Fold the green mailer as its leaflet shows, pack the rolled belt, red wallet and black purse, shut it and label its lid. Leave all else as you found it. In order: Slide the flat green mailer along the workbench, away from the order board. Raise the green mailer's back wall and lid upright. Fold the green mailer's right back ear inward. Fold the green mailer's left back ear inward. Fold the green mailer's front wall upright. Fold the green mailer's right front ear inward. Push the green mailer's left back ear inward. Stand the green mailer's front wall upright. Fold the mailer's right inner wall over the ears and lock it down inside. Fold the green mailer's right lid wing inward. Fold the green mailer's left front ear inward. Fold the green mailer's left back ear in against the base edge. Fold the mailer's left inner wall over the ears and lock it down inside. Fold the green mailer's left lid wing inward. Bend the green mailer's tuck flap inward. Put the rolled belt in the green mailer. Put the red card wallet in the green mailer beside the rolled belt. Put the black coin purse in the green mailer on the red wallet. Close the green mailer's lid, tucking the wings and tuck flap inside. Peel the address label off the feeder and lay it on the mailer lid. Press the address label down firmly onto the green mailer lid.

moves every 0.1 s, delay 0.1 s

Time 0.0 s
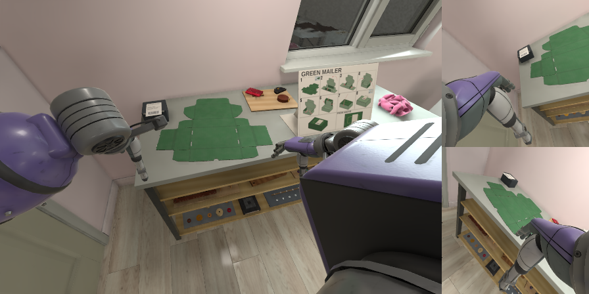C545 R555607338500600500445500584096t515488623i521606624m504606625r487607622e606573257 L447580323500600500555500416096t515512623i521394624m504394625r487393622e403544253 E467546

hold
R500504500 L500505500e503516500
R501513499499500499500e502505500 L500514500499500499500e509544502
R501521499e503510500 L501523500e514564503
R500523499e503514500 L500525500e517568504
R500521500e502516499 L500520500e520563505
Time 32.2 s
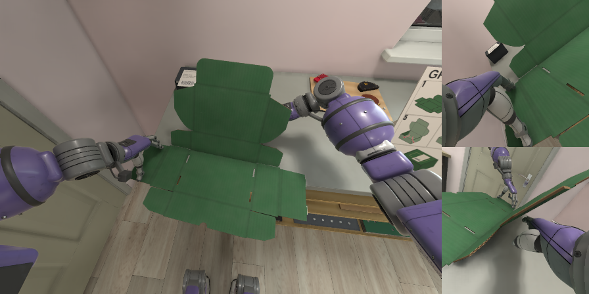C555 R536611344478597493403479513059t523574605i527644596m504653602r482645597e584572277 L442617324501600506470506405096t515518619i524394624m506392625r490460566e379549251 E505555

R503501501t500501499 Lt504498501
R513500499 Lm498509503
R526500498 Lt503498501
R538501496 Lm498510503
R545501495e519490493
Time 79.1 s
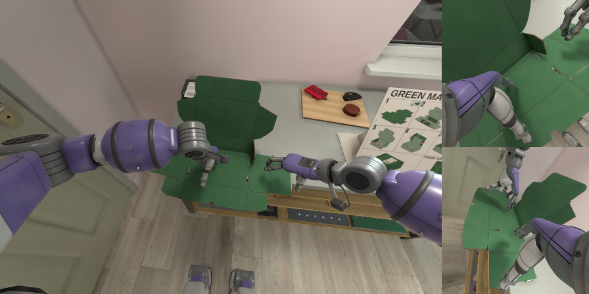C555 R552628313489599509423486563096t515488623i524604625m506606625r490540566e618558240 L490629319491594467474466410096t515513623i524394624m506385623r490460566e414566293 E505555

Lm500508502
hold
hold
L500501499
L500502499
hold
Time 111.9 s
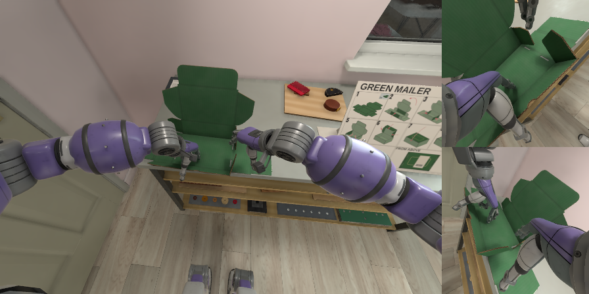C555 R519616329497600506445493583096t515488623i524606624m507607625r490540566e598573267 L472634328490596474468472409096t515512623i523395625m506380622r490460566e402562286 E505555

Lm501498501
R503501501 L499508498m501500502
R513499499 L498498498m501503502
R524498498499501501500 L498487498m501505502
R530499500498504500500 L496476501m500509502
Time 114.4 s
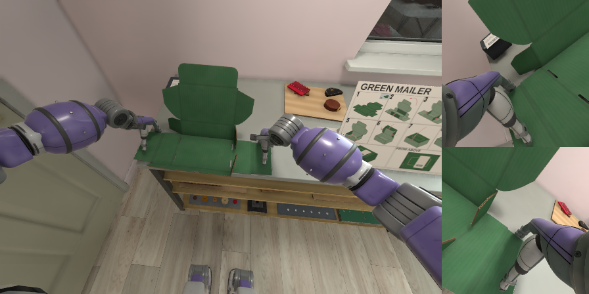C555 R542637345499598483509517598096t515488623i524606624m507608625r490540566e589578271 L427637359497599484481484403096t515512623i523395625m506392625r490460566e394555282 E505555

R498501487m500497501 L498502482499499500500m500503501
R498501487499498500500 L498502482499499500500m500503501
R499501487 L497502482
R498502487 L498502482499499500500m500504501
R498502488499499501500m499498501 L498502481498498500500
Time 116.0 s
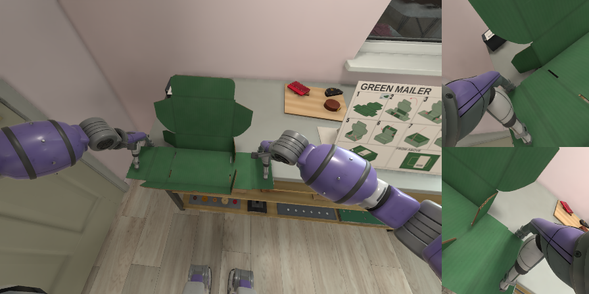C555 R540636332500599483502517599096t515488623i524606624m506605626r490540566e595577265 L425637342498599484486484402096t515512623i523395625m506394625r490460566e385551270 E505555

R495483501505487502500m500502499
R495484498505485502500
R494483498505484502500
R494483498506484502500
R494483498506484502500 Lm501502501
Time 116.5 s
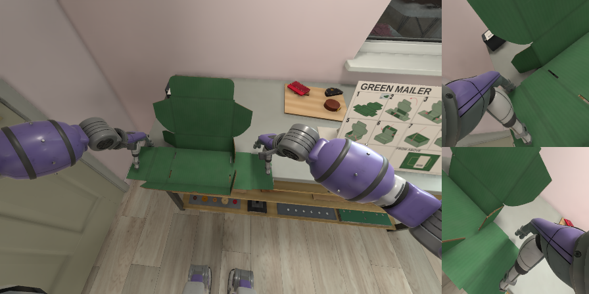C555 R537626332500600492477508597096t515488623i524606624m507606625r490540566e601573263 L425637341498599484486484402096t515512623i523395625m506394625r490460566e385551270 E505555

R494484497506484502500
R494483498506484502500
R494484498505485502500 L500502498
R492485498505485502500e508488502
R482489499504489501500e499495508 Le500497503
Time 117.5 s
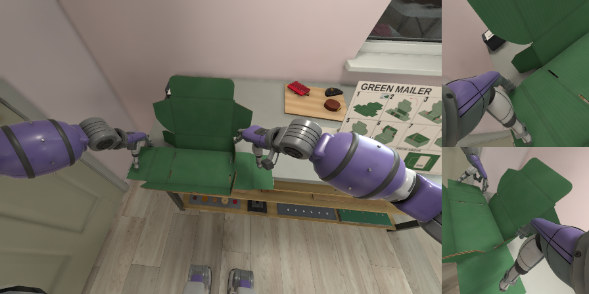C555 R522618331497600506443494582096t515488623i524606624m507606625r490540566e599572266 L425637341498599484486484402096t515512623i523395625m507394625r490460566e385550270 E505555

R499515488 Lm499501501
R499513486
R499514488
R499516492
R500511497m501501500
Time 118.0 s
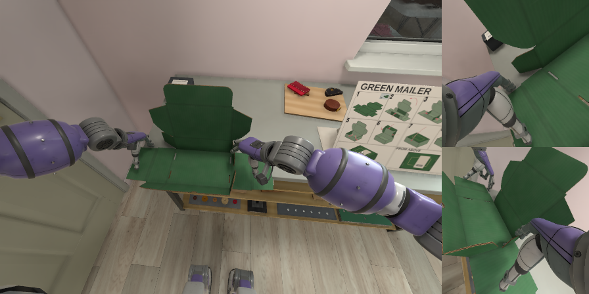C555 R521626325496600506443493582096t515488623i525607624m505605625r490540566e599575261 L425637341498599484486484402096t515512623i523395625m506394625r490460566e385550270 E505555

Ri499498501m501502500
hold
R500501500i498498501m502502500
R500499500 Lm500501500
R500491500i498497501m502502500
R500482501499499500500i498497501
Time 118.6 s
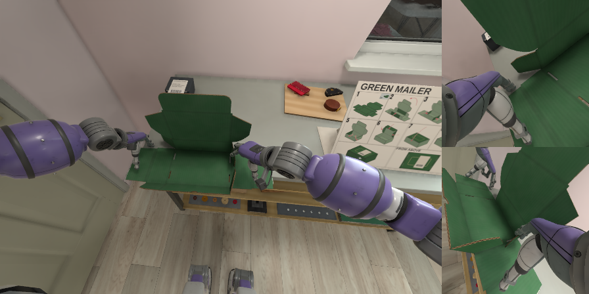C555 R521627324496600506443493582096t515488623i524606624m506606626r490540566e600575261 L425637341498599484486484402096t515512623i523395625m506394625r490460566e385550270 E505555

R501481504500496500500
R502487506500492500500
R504493508500488500500i499502499
R504496509500486500500m501501499
R504498510500486500500i500503499
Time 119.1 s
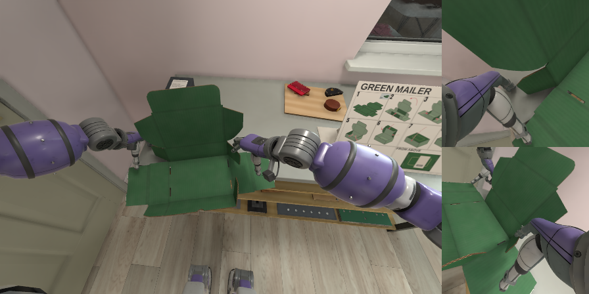C555 R522620327496600505432493573096t515488623i523602625m507607626r490540566e602569265 L425637341498599484486483402096t515512623i523395625m506394625r490460566e385550270 E505555

R504498510500487500500i500505498 L500501500
R504498508500489500500i500505498m500501500 L500497503499502500500
R503499506500491500500i500505498 L501493506500504500500
R502504503500495500500 L501493506501508499500
R500510499i500506498m500499500 L501496504502511499500m500499500
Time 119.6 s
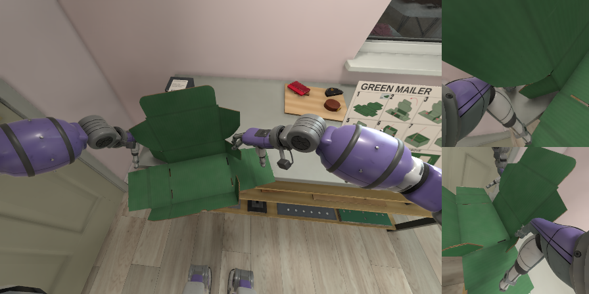C555 R524619331495600504419493558096t515488623i523604625m507608625r490540566e603564269 L425635343497599484481484403096t515512623i523395625m506395625r490460566e385549271 E505555

R499513495e499502498 L501498502503513498500
R499512493i500504498 L502499501503513498500
R500512495500500500500i500502499 L501499501502513498500
R500513496i500501500m501499500 L501499501502514498500
R500508499i500501499 L501498502503514498500
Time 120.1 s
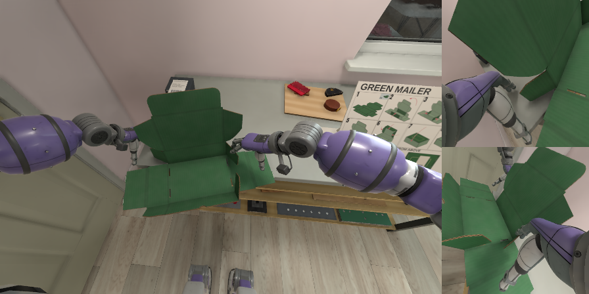C555 R524626329495600504419493558096t515488623i524607624m506606625r490540566e603566268 L426634344497599489458489410096t515512623i523395625m506394625r490460566e385548271 E505555

R500503499 L501499502503513499500
Ri500499500 L501499502502513499500
L501500501502514498500
Ri499498501m501499501 L502499501503514498500
L501499501503514499500
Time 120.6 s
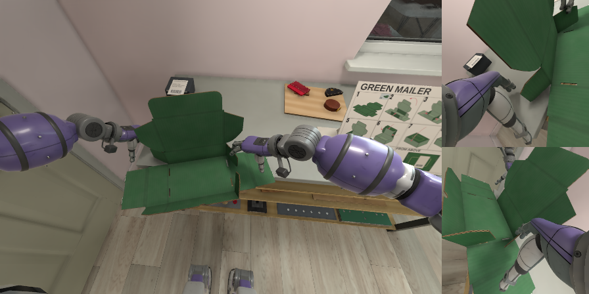C555 R524627329495600504419493558096t515488623i525608623m506606625r490540566e603567267 L426633345498600495437495423096t515512623i523395625m506394625r490460566e385548271 E505555

Ri499497502 L501499501503514499500
Ri499497501m501500500 L501500501502514498500
L501499502502512498500
Ri499498501 L501499501502509499500
L500500500501505500500
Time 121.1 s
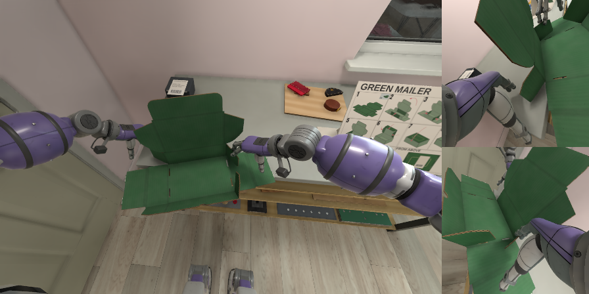C555 R524627329495600504419493558096t515488623i524603625m506605626r490540566e603567267 L427633346500600499421500439096t515512623i523395625m506394625r490460566e386550272 E505555

Rm501502499
Ri499502499
Rm501502500
Ri499502499
Ri499503499
L500500501
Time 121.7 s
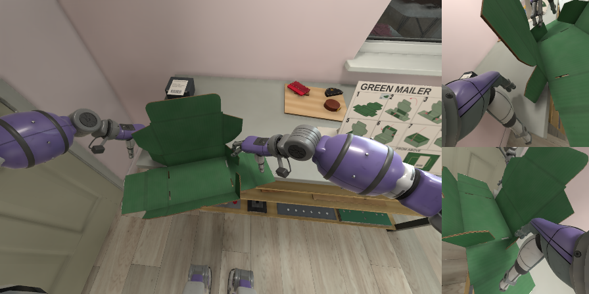C555 R524627329495600504419493558096t515488623i524603625m506606626r490540566e603567267 L427633346500600500419500442096t515512623i523395625m506394625r490460566e386551272 E505555

R500500499i499504499m501501499 L500499501
hold
hold
hold
Rm501499500 L490500494500499500500
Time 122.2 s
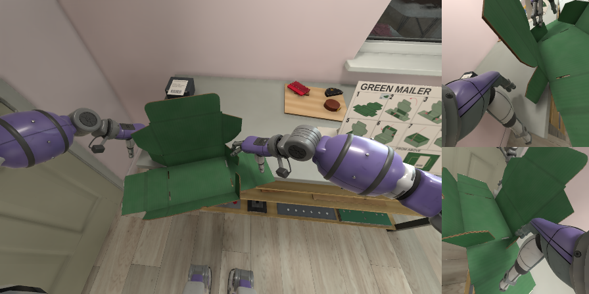C555 R524627328495600504419493558096t515488623i523606624m506608625r490540566e603567267 L427633346500600500419500442096t515512623i523395625m506394625r490460566e387551272 E505555

L480499488499497501500
L472499483499495502500
Rm501499501 L470499479499494501500
L475500474499493501500
L485502470499491501500
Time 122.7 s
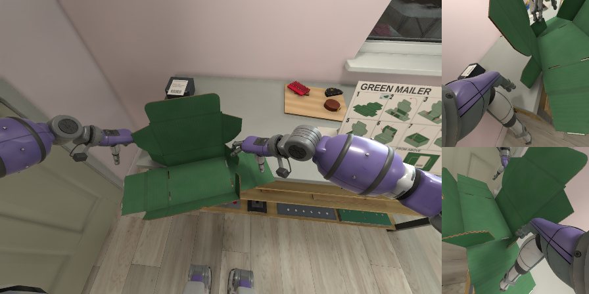C555 R524627328495600504419493558096t515488623i523606624m506607625r490540566e603567267 L414632337498600498425498434096t515512623i523395625m506394625r490460566e381544263 E505555

Ri500502499m501498500 L497504466499488501500
L509505466499487500500
L520504474500489500500
L525501483500492500500
L526499491500494499500
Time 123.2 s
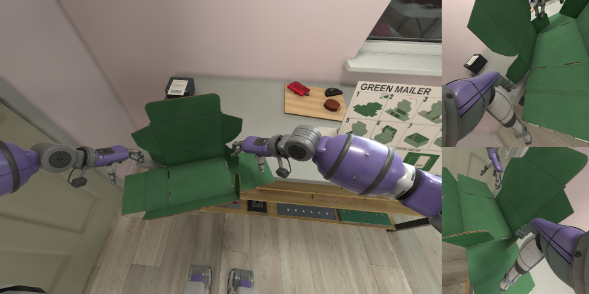C555 R524627328495600504419493558096t515488623i524605625m506606625r490540566e603567267 L420634322498600498439497421096t515512623i523395625m506394625r490460566e377538256 E505555

L522499495500495500500
L516500501
L508500508
L503501511499501500500
L501501511500502499500
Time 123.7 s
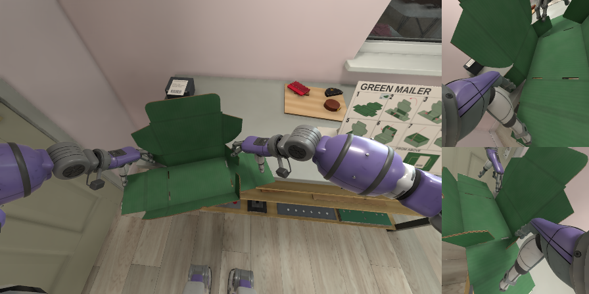C555 R524627328495600504418493558096t515488623i524604625m506606625r490540566e603567267 L427634323498600497442496419096t515512623i523395625m506394625r490460566e378540257 E505555

R500500500500501500500i500504498m501500501 L500500513500503500500
R500500500500502500500i500505498 L500500515500504500500e504503511
R500500500500503500500m501501500 L501500519500505500500
R499500500500504500500 L500500522500506500500
R499501500500505500500i499504498 L501501522500506500500
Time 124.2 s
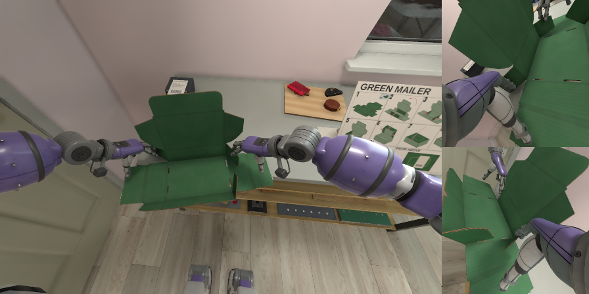C555 R524627328495600504421493561096t515488623i524606624m506606626r490540566e603567266 L427634332498600497436496424096t515512623i523395625m506394625r490460566e380543263 E505555

R500500500500506500500 L502500523500506500500
R500500500500506500500 L502500523500506500500
R500500500500506500500 L502500522501507500500
R499500500500507500500 L503500521501507500500
R499500500500507500500 L503500520500506500500
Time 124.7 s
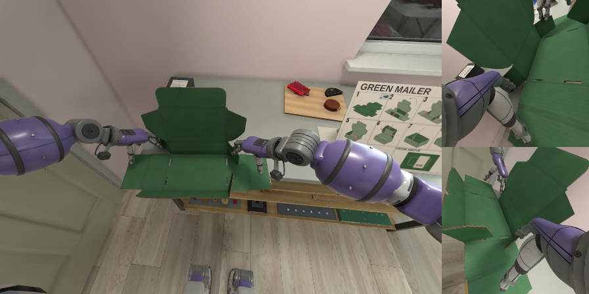C555 R524627329495600505429493570096t515488623i524606624m506606625r490540566e602570264 L428634344498600498427497432096t515512623i523395625m506394625r490460566e385549271 E505555

R500501500500507500500 L503500519500505500500
R500500501500507500500i499504498 L503500518500505501500
R500500501500506499500 L503500516500505501500
R499500501500505499500i499505497 L503500514500504500500
R499501500500505500500 L502500510500503500500
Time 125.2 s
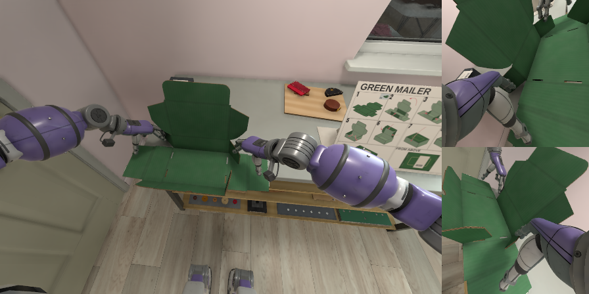C555 R524627329496600505438494578096t515488623i524606624m506606625r490540566e600573263 L430634353497600497421496439096t515512623i523395625m506394625r490460566e391553278 E505555

R499501500500504500500i499506497 L502500508501502500500
R500500500
Ri500506497
Ri500506497 L500500500
Ri500506497
R500499500
R498493498
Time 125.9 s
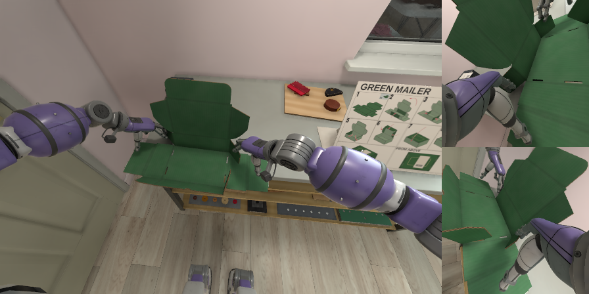C555 R523627329496600505441493580096t515488623i523608623m507607625r490540566e600574262 L430634355497600498420497440096t515512623i523395625m506394625r490460566e392554279 E505555

R495485496500499500500i500505497
R492480493499495499500m500500499
R488478491498492499500
R478480493498491498500
R467486498498492498500m501501500e481500526
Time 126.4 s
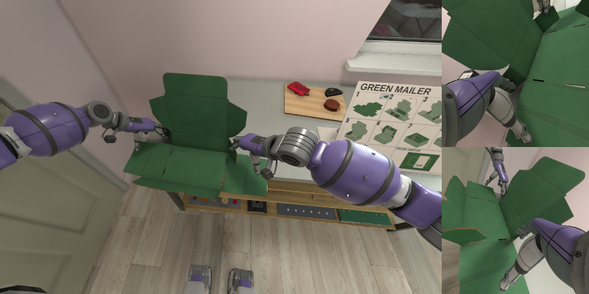C555 R519619326497600504435496575096t515488623i524609623m506605625r490540566e599571267 L430634355497600498420497440096t515512623i523395625m506394625r490460566e392554280 E505555

R457492505498494499500i500503498
R452498511498497499500
R449500513499498499500i498500499m503507499
R451503513499498499500i498499500m504510499 Li502496499
R460514512499498499500i500498501m501503500
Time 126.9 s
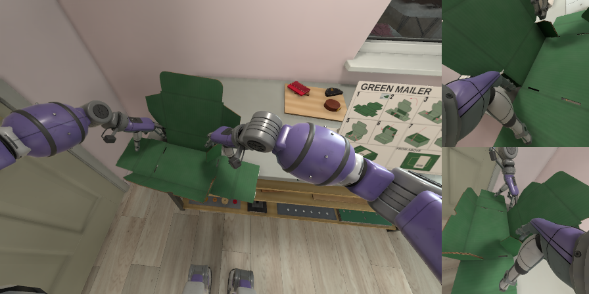C555 R495616329500600500429500570096t515488623i524608623m507606625r490540566e578575282 L430634355497600498420497440096t515512623i523396625m506394625r490460566e392554279 E505555

R472527511500498500500i500498501m500499500 Li500499500
R484537509501498500500m499498500
R494540508501498500500
R498537505e492507496
R499530503500499501500
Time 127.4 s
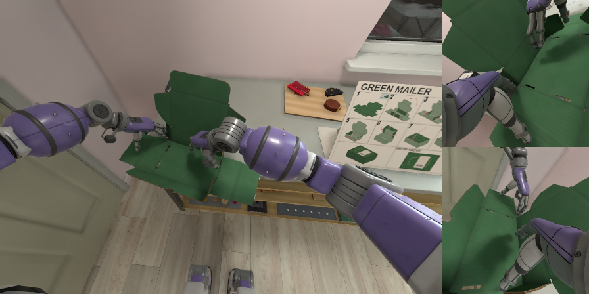C555 R485632334501600499426501567096t515488623i524606624m507607625r490540566e567580282 L430634355497600498420497440096t515512623i523396625m506394625r490460566e392554279 E505555

R500524502
R500520500
R501513499
hold
R502509499498500498500m500502502
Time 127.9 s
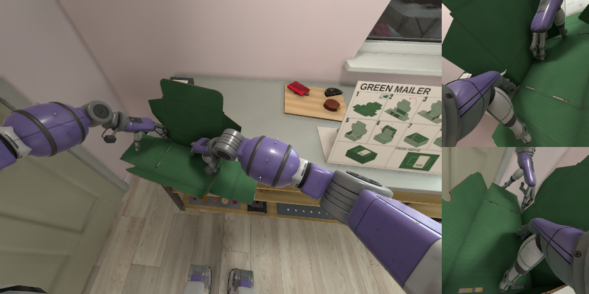C555 R484640336498600502426498567096t515488623i524606624m506605624r490540566e566581281 L430634355497600498420497440096t515512623i523396625m506394625r490460566e392554280 E505555

hold
L499500501500501500500
R505509499497498498500t501501500 L497499501500502500500
R508509501497496498500m501503501 L495499501500503499500
R511508502497495497500m501503501 L493499500500503499500
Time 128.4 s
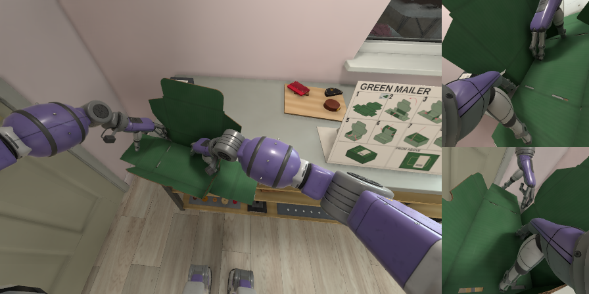C555 R484639336498600502424497565096t516488623i524606624m506606625r490540566e567581281 L429634355497600498419497442096t515512623i523396625m506394625r490460566e392554280 E505555

R512508502498495497500t498500500 L492499500500504499500
R512508502498495498500 L493498500501504499500
R512508502498495498500t496499500 L494499498501503499500e498496499
R513508502498495497500t494499499m498498501 L493499497500503499500e497496499
R513508502498495498500t494498499m498496502 L493499498500503499500
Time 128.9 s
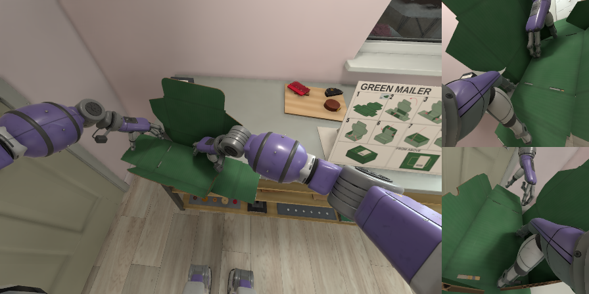C555 R488640337499600501419498558096t519489624i524606624m507611625r490540566e570578283 L426633354499600500415499447096t515512623i523396625m506394625r490460566e391553279 E505555

R512508502498495498500t494498499 L495500496500503500500
R512507502499495498500m498492502 L496498495501501500500
R512508501499494498500m499491502 L500500493500498500500
R512507501498494498500t495499499m500490502 L503500491500496500500
R512507501498495498500m500489502 L505500491500495500500
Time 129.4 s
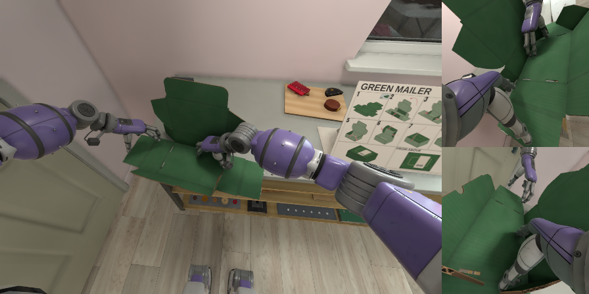C555 R492639338498600502413498550096t516487623i524606624m505612625r490540566e573575284 L424632351500600500415500448096t515512623i523396625m506394625r490460566e389552276 E505555

R511507501498495498500m501488502 L505500491500495500500
Rm501488502 L503500494
Rt496501500m502487502
R504507498t496502500
Rm502486502
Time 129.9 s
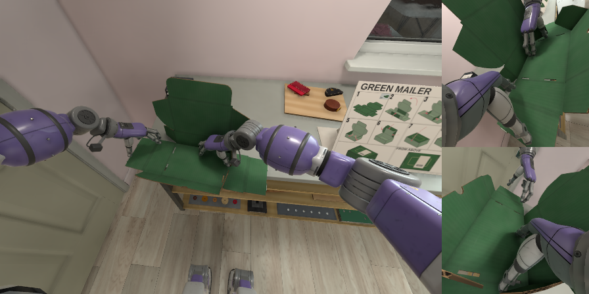C555 R494639339498600501411497546096t515486622i524606624m505609624r490540566e574575284 L426632347500600500418500443096t515512623i523396625m506394625r490460566e387551273 E505555

Rt496503501m502487503 L501501501499500499500
R504509498m502487503 L502501506498498497500
R503511498 L502502511496496494500
Rt496503501 L503502514495495492500
R504511497t496504501 L503502515494495492500
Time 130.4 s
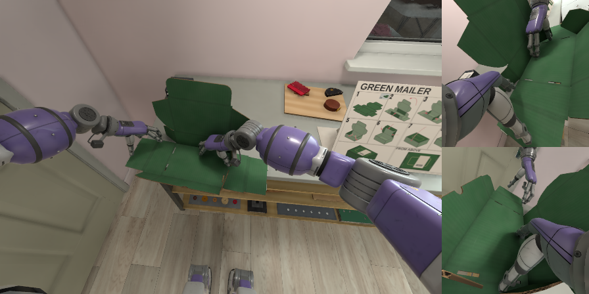C555 R494639339497600502411496546096t515485622i524606624m506605625r490540566e574575285 L427633351508600495421503439096t515512623i523396625m506394625r490460566e390554276 E505555

Rt496505501 L503502516494495492500
Rt496506501m502490502 L504502516494495492500
L507503515495495493500
L511502514496495495500
Rt495506502 L512502511496496496500
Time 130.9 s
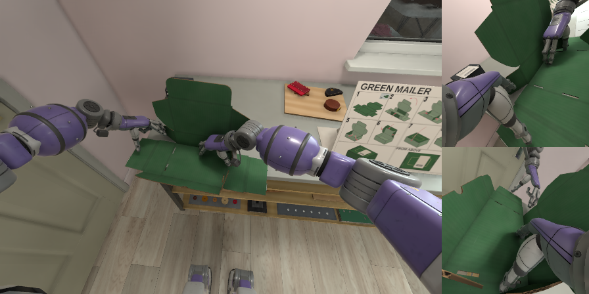C555 R494639339497600502411496546096t514486622i524606624m506606625r490540566e574575284 L431634358522597487427507432096t515512623i523396625m507395626r490460566e398559284 E505555

Rt496507502m501491503 L512502509496496496500
Rt497507502 L512503506496496496500
Rt498506502 L512502505496497496500m499496499
L514502504496498497500
L517502503496498497500i501495498m500496499
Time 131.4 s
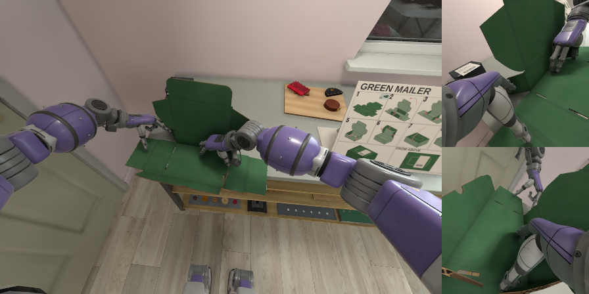C555 R494639340497600503411496546096t515487623i524606624m506606625r490540566e575575284 L437634361530594482432508427096t515512623i522399626m506394625r490460566e403561287 E505555

L520502501i502493498
Rm502491502 L519502499498501499500i504491497m500499500
Rt497506501 L508502499i504490496m500501500
L495502500500502501500i505491497
Rt497506502m503491502 L487501500502502502500i506492497m500502500e498495500
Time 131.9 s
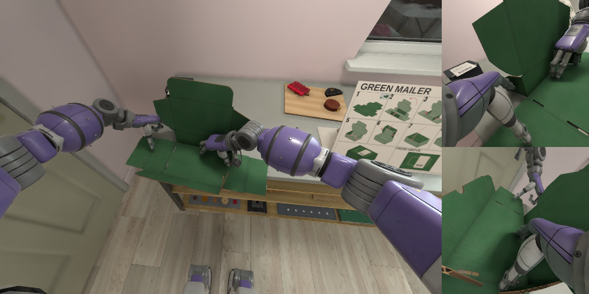C555 R494639339496600503411496546096t515487623i524606624m506606625r490540566e574575284 L440634360532593480433507426096t515512623i522394624m506393625r490460566e404562288 E505555

Rt497507502m503492502 L484499500503502503500e494494498
L486499500503502504500i500502501e493495497
L490501499503502504500i498504501
Li498503501
R502512496 L498500500501501501500
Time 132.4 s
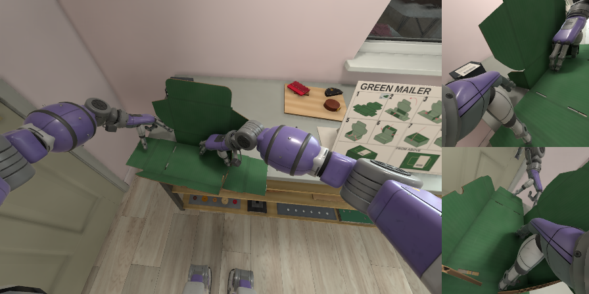C555 R494639340497600503411496546096t516488623i524606624m506606625r490540566e574575284 L434634360526595484431507428096t515512623i524394624m506394625r490460566e401560286 E505555

hold
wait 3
Rt496507502 L499502501
L499502502
hold
hold
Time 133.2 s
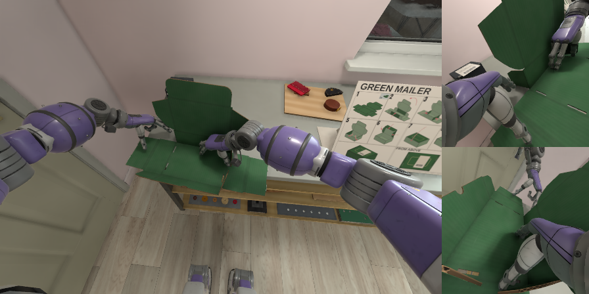C555 R494639340497600503411496546096t516488623i524606624m506606625r490540566e574575284 L434634360526595484430507429096t515512623i524394624m506394625r490460566e401560287 E505555

hold
L493499490
L486497479
Rt495506501m502492503 L488495472499498505500
L497494469497495510500
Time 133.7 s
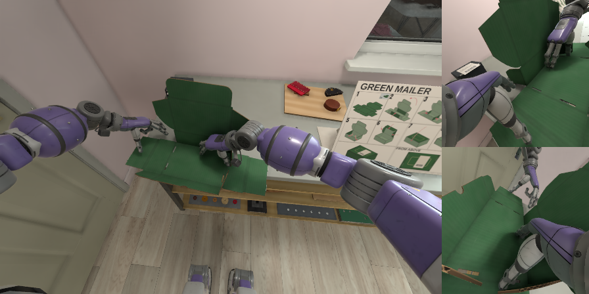C555 R495639340497600503412496546096t516488623i524606624m506606625r490540566e575575284 L430633353523596484431505428096t515512623i524394624m506394625r490460566e393557279 E505555

L507493470496493513500
L513491473496492515500
L517491475496492516500
Rt494504501 L517491475496492516500
Rt495504501 L518492477495491516500
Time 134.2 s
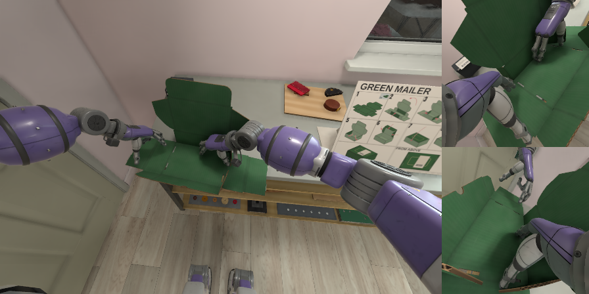C555 R494639340496600503412495546096t515489623i524606624m506607625r490540566e574575284 L436628337498598479444482419096t515512623i524394624m506394625r490460566e385545273 E505555

Rt495504500 L519493482493492516500
Rm503491502 L525495490489494514500e516504525
L530497497485496511500
R502513496497498496500 L534498501483497509500
L534499501483497509500
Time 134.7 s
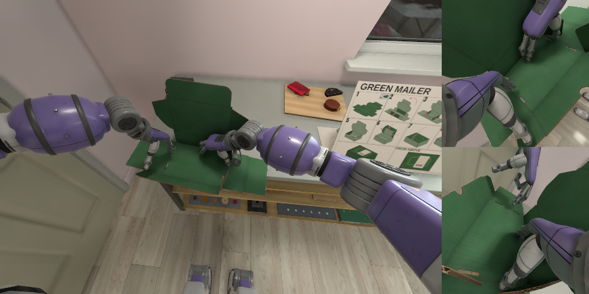C555 R494639340497600503411496546096t515488623i524606624m506607625r490540566e574575284 L449625331479588458459453422096t515512623i524394624m506394625r490460566e394548287 E505555

Rt495505501 L532498500484497509500
L529500500485498508500
L519509501490499505500
Rt496505501m502491502 L509517501495499502500
L502520500
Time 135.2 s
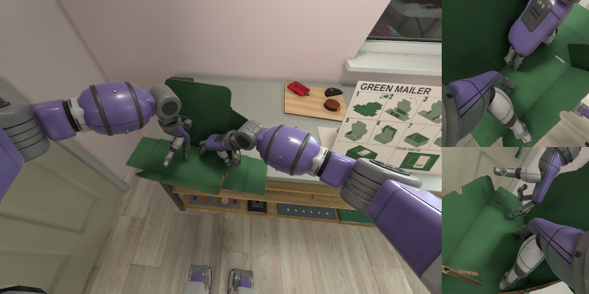C555 R494639340497600503411496546096t515487623i524606624m506606625r490540566e574575284 L461628330472574439469433433096t515512623i524394624m506394625r490460566e411553299 E505555

R503511496 L500518501
R502503496t497505501 L499513500
R501493496 Lm501495500
R500480497t498503500 L496510496i501491497m501492500
R499467500t498498499 Li501488496m501489499
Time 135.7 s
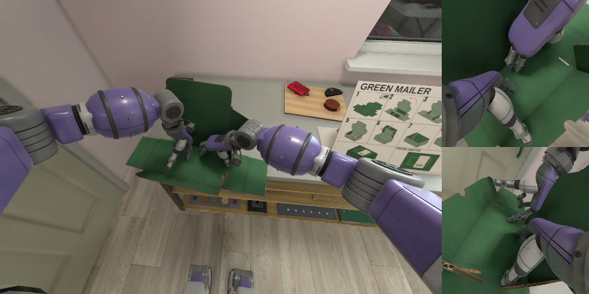C555 R495636338499600501411498545092t514495624i524606624m508599627r490540566e576574285 L462630331473576441468436431094t515512623i523404627m506402626r490460566e411554298 E505555

R499459500t499495498m499504499e508481511 Li501485495m501486499
R502458499t498493497m498507498 Lm501483498
R514464493t497494497m498507498 Li500482495m501479498
R527475486t498498500m499504499 Lm501482497
R532482481499503499500t501498502 Li500489497m501482497
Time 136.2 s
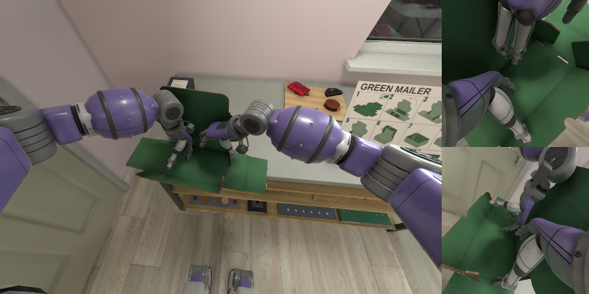C555 R501617335500600501411499545096t513490622i524606624m506605625r490540566e585566285 L462630331473577442468436431096t515512623i524400625m506399626r490460566e411554298 E505555

R527487479499507499500m500501500 Lm501481497
R513493481499513499500t502498500 Li500489496m501480497
R500498485499517500500 Lm501480496
R493501487499518500500 Lm501479496
R492500488499519500500 Li500491497m502478496
